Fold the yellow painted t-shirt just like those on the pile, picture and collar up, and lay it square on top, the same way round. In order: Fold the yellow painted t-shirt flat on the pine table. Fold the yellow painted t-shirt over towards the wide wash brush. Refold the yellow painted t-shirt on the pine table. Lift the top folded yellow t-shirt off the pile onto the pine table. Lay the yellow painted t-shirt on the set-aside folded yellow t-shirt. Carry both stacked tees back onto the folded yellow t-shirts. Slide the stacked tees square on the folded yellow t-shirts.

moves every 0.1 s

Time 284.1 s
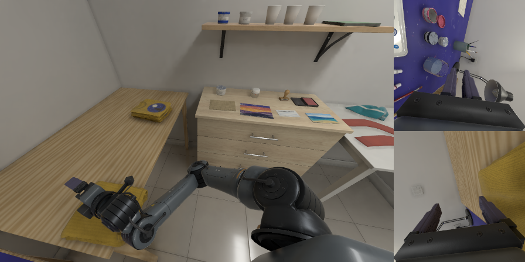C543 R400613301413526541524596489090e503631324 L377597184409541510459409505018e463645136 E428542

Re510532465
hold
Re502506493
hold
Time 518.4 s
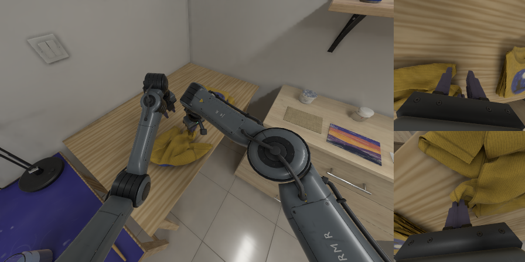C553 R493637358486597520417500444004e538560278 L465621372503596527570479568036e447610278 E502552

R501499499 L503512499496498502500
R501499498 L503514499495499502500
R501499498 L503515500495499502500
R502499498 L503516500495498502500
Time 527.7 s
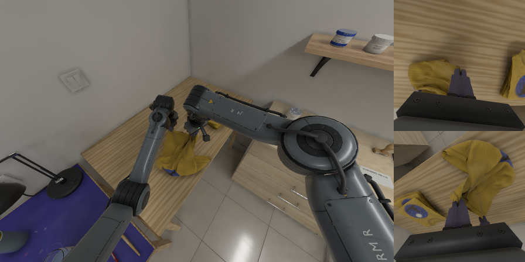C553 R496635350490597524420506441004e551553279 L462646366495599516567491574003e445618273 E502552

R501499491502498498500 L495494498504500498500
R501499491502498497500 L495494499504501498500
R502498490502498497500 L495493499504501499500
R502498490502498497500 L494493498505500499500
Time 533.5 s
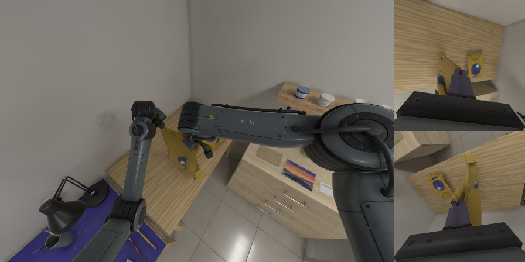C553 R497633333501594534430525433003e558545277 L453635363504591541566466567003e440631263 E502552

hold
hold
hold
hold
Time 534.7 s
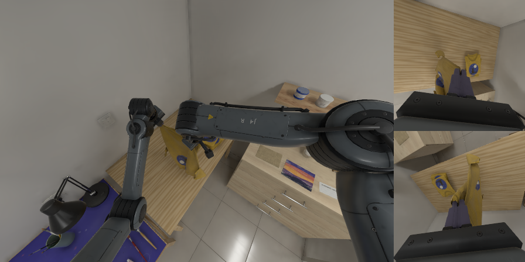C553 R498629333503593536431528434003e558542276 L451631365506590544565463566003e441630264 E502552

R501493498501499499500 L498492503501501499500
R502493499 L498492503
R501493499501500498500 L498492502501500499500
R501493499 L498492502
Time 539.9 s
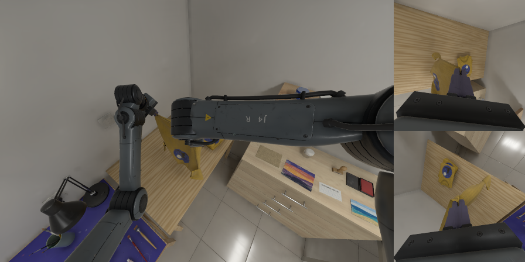C553 R501617330509590542503542409003e554526269 L447617370510586550564456563003e442623270 E502552

R501500499498486493500
R501500500499485493500 L499499501
R501500500499485493500 L499500501
R501499500499485493500 L499500501
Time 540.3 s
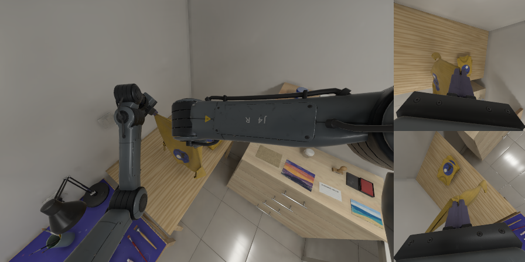C553 R501617330509590542532537413003e553524267 L446617371510586550564456563003e442623270 E502552

R501499499499485493500 L499500501
R501499499498485493500 L499499501
R501499500498485493500e497493495 L499499502
R502499500499484493500
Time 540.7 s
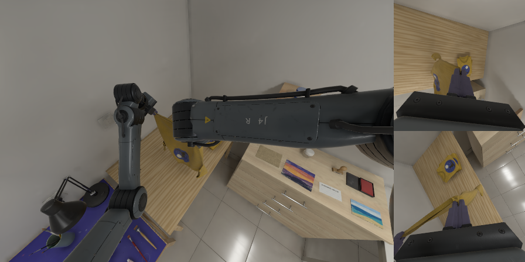C553 R501617330509591541552531420003e552522266 L446617371510586550564456563003e442623271 E502552

R502500500499484493500
R502500500499485493500 L500499501
R501499499498484493500 L499499502
R501499499498484492500
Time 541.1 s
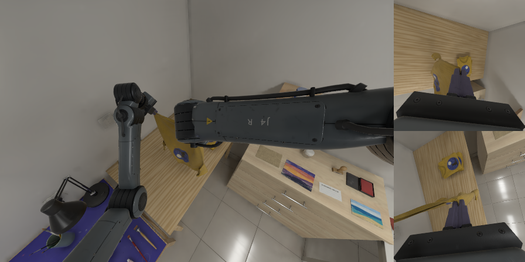C553 R502617329509591541575521438003e552520264 L446617372510586550564456563003e442622271 E502552

R501499500499484493500 L499499501
R501499500499485493500
R502499500499485493500e495494494 L499499501
R501500499499484493500 L499499501
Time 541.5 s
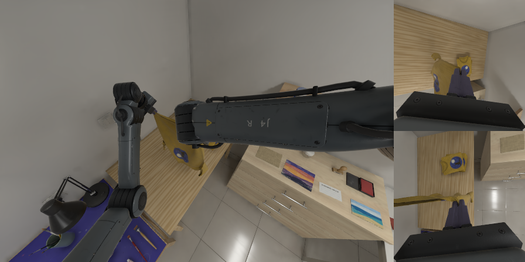C553 R503617329509591542588512455003e550518262 L446616372510586550564456563003e442622271 E502552

R501499499499484493500
R501499500499485493500e501500500 L500499502
R502500500498485493500e504503503
R502499500498485493500 L499500501
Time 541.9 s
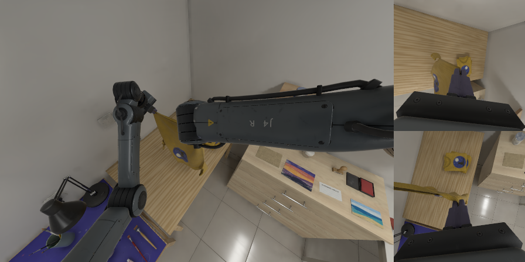C553 R503616329508591541598500480003e551517262 L445616373510586550564456563003e441621272 E502552

R501499500499486493500 L499500501
R500500500499486493500 L499500501
R501500500499485493500e502501501 L499499501
R501499500499486494500e507503504 L499499501
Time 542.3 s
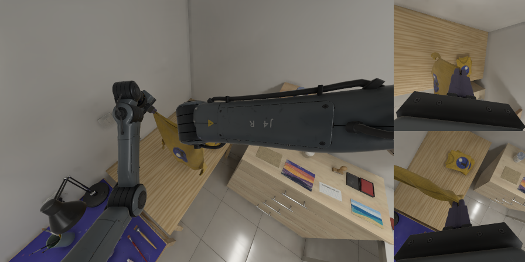C553 R504616329509591542600490500003e550517261 L445616373510586550564456563003e441621272 E502552

R501499500499487494500
R501499500499487494500 L500499501
R501499500499487494500 L499500501
R501499500499487494500
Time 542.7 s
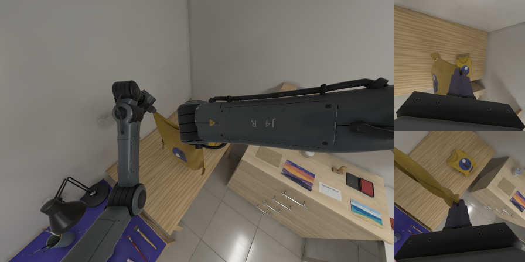C553 R504616329509590542596481520003e551517261 L445616373510586550564456563003e441621272 E502552

R501500500499487494500e502501501 L500499501
R501499500499488495500e506505504 L500499501
R501499501499489495500
R500500500499489495500 L499500501
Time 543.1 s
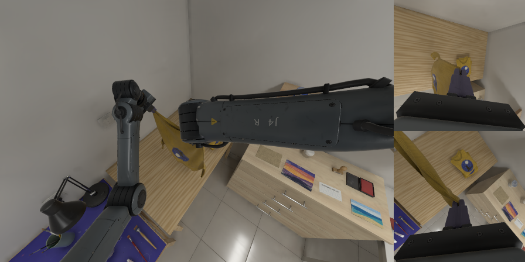C553 R505615329509590542588473540003e552517262 L445615374510586550564456563003e441620272 E502552

R500499500499490495500 L499499501
R501499500499490495500
R501500500499491496500
R501500500499492496500 L500500501
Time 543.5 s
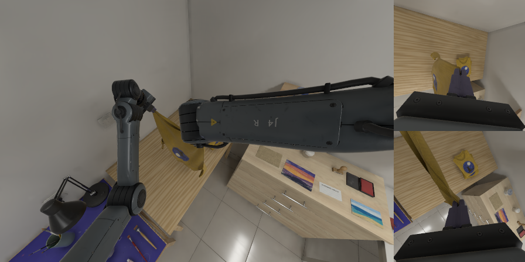C553 R505615329509591541579468553003e551516261 L444615374510586550564456563003e441620273 E502552

R500499500500495498500
hold
R500500500
hold
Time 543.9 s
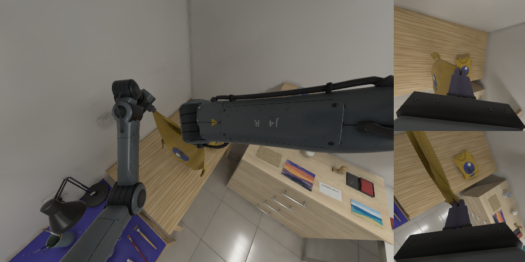C553 R505615329508590542577468555003e551516260 L444615374510586550564456563003e441620273 E502552

hold
hold
hold
hold
hold
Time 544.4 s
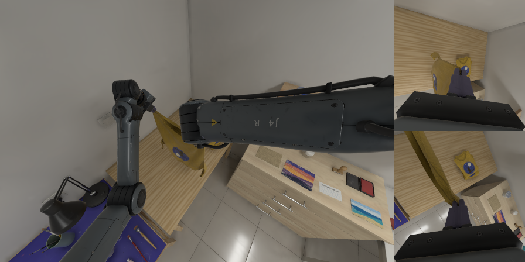C553 R505615329508590542577468555003e551516260 L444615374510586550564456563003e441620273 E502552

hold
hold
hold
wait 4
R501499502500499499500 L500499503
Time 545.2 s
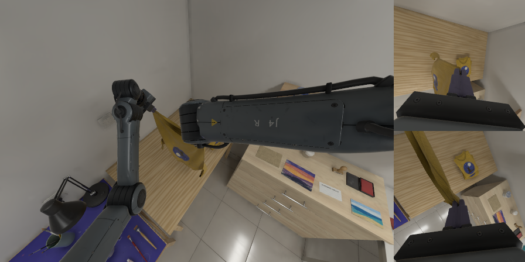C553 R505615329508590542577468555003e551516260 L444615374510586550564456563003e441620273 E502552

R502499505501499499500e503504504 L500498506502500500500
R502498506501499499500e506506506 L500498507503500499500
R503498506501499499500e504505504 L501499507502500499500
R503499507501499499500e502502502 L501498508502500499500
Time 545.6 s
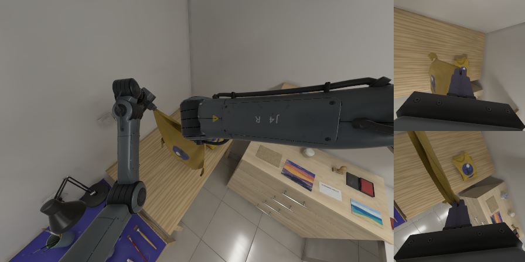C553 R506615332509590543576466556003e553517262 L445614378511585552563454562003e441618273 E502552

R503498507502498499500 L501498509503499499500
R503498507502498499500 L501498510503499499500
R504498508502499499500 L501498510503500500500
R504497509502499499500 L501497510504500500500
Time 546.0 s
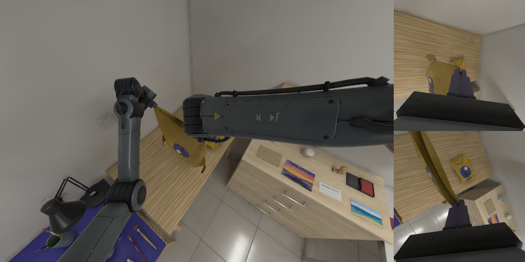C553 R508614335509588546574463556003e553518262 L445614382511582556563450560003e442617274 E502552

R504498508501498498500e504504503 L501497510504500499500
R504498508501498498500e506506505 L502498510503500498500
R504497509502498499500e505505504 L502497510503499499500
R504497509502498499500e503503502 L502497510504499499500
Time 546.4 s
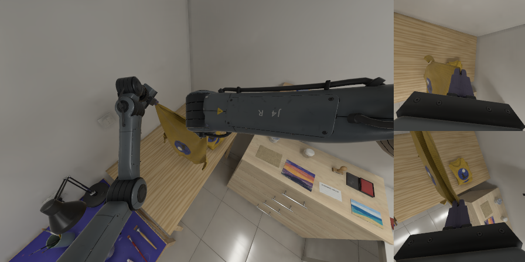C553 R509613339510587548571460558003e555520264 L446613386512579560561446558003e442615275 E502552

R505498509502498498500 L502498511504499499500
R505497509502498498500 L502497511504500499500
R505497509502498499500 L502497511504500499500
R506497510502499499500 L503497511504499499500
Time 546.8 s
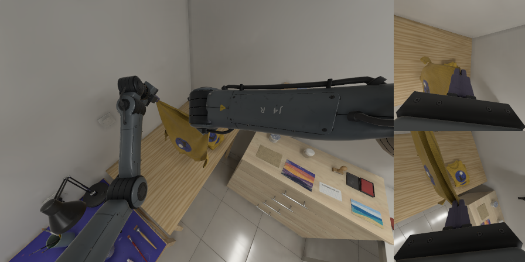C553 R512612343510586551569457558003e556520264 L447611391514575564560442555003e443614276 E502552

R506497510502499499500 L504497511504499499500
R505497509502499499500 L504496510504500499500
R506497508503499499500e505503503 L504497510504500500500
R506497508e508505504 L504497510504500500500
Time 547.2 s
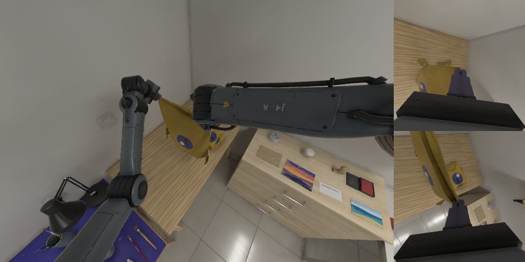C553 R514610347511584554567454558003e557521265 L449610396514572568559438552003e444612277 E502552

R507497509502500499500e507505504 L504496510504500499500
R507496509503500499500 L505497510504500499500
R506496509503500500500 L505496509504500499500
R507497508502500500500 L506497509504500499500
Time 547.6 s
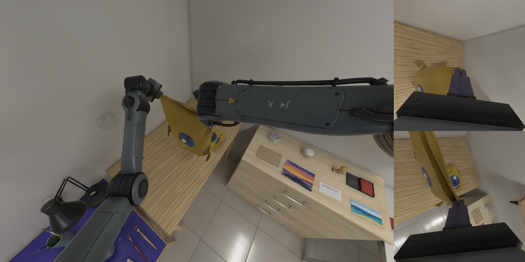C553 R517609351511582557567452556003e559522266 L452609400515567572558435549003e445610278 E502552

R507497508502500499500 L506496509504500500500
R507496508502500499500 L506497508504500500500
R506497507502500499500e506504502 L505497508504499499500e506496501
R506497507502500500500e508506504 L505497508503500499500
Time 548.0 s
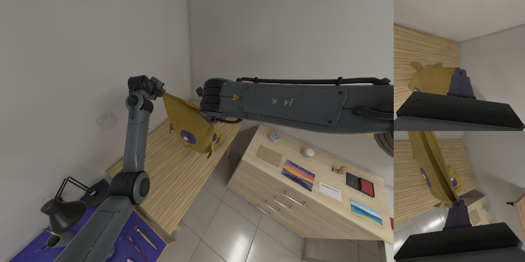C553 R520608354512580559566449555003e561523266 L455608403516563576557431545003e446609278 E502552

R506497507502500500500e507506503 L506497507503500500500
R505496507502500499500e506505502 L505496507503499500500
R506497506502500499500e506505503 L505497507503500499500
R506497506502500500500e507505503 L504497507503500499500
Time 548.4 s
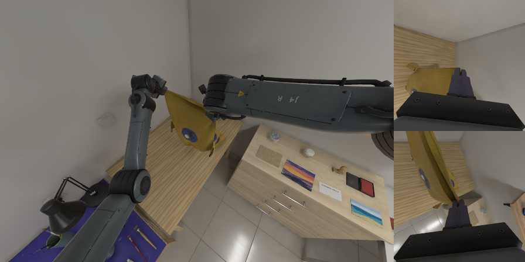C553 R523606357513578561566447553003e564526268 L457606407517560578557429542003e447607279 E502552

R505498505502500500500e506505503 L504498506503500500500
R504498505e505505503 L505498505503500500500
R504498505501500499500e504505503 L504497505
L502498503502500500500
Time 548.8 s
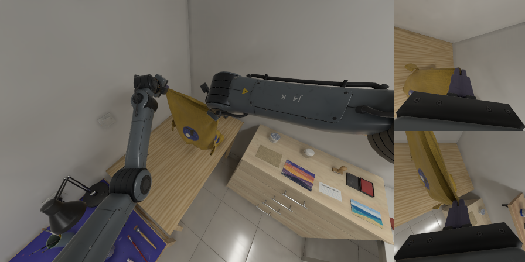C553 R524606360513577563566446552003e567528269 L459605409517557580556428540003e448606280 E502552

R501499501 L500499501501500500500
hold
hold
hold
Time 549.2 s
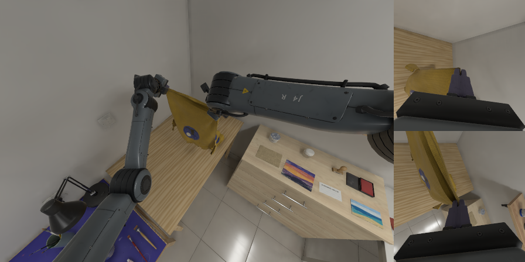C553 R525605360513577563566446552003e567528269 L459605409517557580556427540003e448606280 E502552

R500501500 L500501500
R500505500e501505500 L500505500e500505500
R501512499e501513499 L499512500e500513500
R501519499e500519499 L499520500e499519500
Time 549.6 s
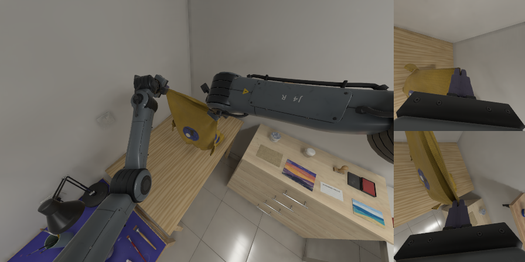C553 R525606360513577563566446552003e567527269 L459605409517557580556428540003e448605280 E502552

R500524500e500522501 L500524500e499522500
R500524500e500522501 L500524501e500522499
R500522500e500521500 L500522501e500521500
R500520500e500520500 L500521500e500521500
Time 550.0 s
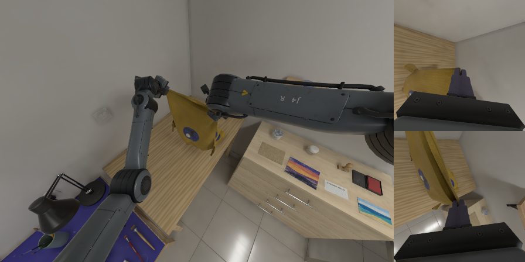C553 R525607360513577563566446552003e567529269 L459607409517557580556427540003e448606279 E502552

R500519500e500519500 L499519500e500520500
R500519500e500519500 L499519500e500519500
R500519500e500519500 L500519500e500519500
R500518500e500518499 L500518500e500519500
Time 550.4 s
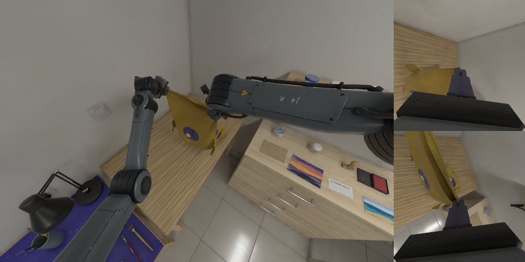C553 R525607360513577563566446552003e567529270 L459607409517557580556427540003e448606279 E502552

R501517499e500518499 L500517500e500518501
R501512500e500516498 L500512501e500516502
R500505500 L500506501
hold
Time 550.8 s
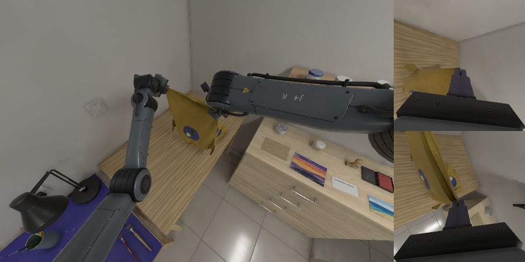C553 R525605360513577563566446552003e567528269 L459605409517557580556427540003e448606280 E502552

hold
hold
hold
hold
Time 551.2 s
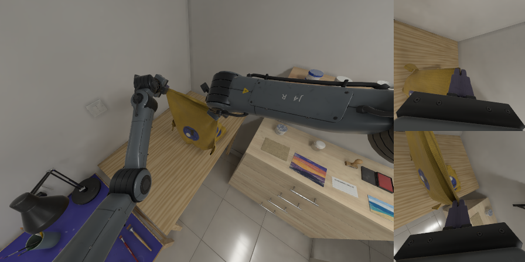C553 R525605360513577563566446552003e567528269 L459605409517557580556428540003e448606280 E502552

hold
hold
hold
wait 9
R500501500 L499501500
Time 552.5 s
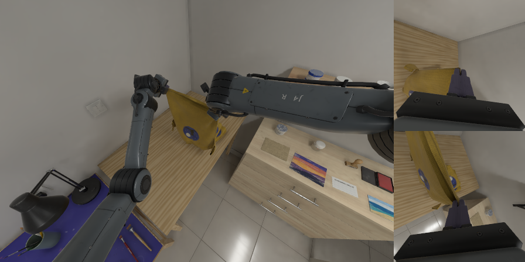C553 R525605360513577563566446552003e567528269 L459605409517557580556427540003e448606280 E502552

R500503499 L499503499
R500504498 L499504499
R500504498 L499504499
R499504499 L498504499
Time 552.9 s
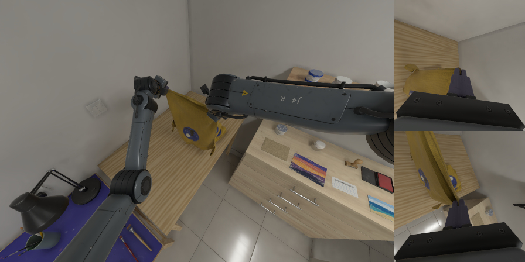C553 R524607359513577563566446552003e567529269 L458607408517557580556427540003e448607279 E502552

R499504499 L498504499
R499505498 L498505499499500500500
R499505498499501500500 L499505498
R499505498 L498505498
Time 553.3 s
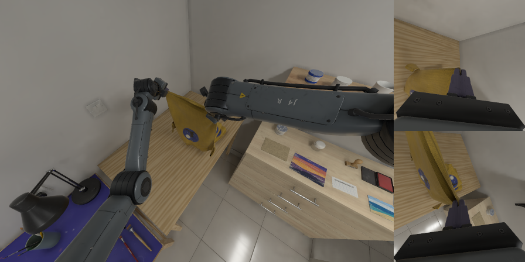C553 R524609358513577562566446552003e567530270 L458609408517558580556428540003e448608279 E502552

R499505497 L498505498
R499506497500500500500 L498506497
R498506497 L498506497499499501500
R497506496 L497507497
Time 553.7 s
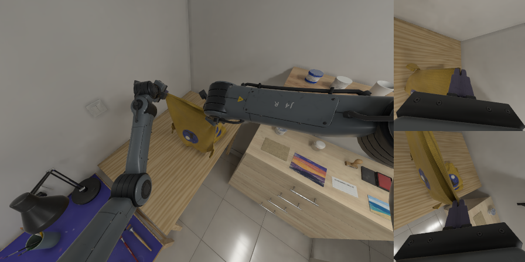C553 R523612357513577562567447552003e566530270 L457612406516559579557429541003e447610277 E502552

R497506495 L496506496
R497507494499500500500 L496508495
R496508494 L496508495499500500500
R496508494 L495508494
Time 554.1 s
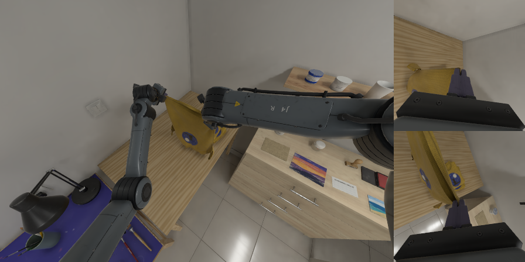C553 R521615355513578561567447553003e566531271 L455615404516560579557429542003e447613276 E502552

R495508493 L494508494499500500500
R495509492499500500500 L495510493
R495510492 L495509493499500500500
R494510492 L494510492
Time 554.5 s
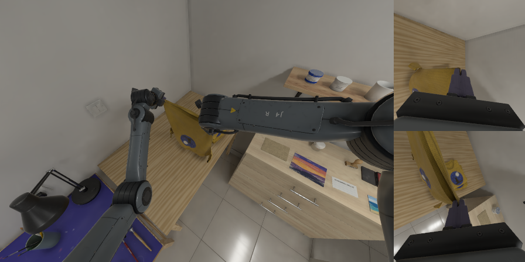C553 R519619351513578561567448553003e565533272 L453619401516561578557430543003e446617273 E502552

R493510491 L493510491
R493511491499500500500 L493511491499500501500
R494511490 L493511491
R493511490499500500500 L492512491498500500500
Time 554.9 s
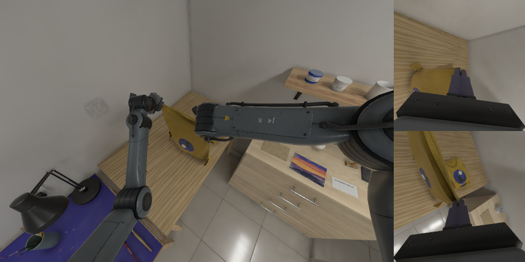C553 R516624347513579560567448554003e563535273 L449624396516562577557431544003e446622270 E502552

R493512490 L492512490
R493513490499500500500 L492512490499500501500
R493513489 L493513490499500501500e503509492
R492513489499500500500 L492513489499500500500
